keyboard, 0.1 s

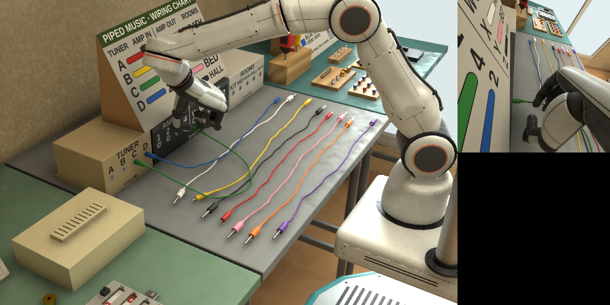R -89 729 1302, -19 97 13, 83 9 54, 7, tips 24 46 155, 25 88 157, 9 62 104, -14 58 92, -31 56 82. Base. Camera 800, 0 52 85, 100 0 0

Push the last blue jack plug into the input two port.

> d17 w21 e5 x1 little 1 0 1
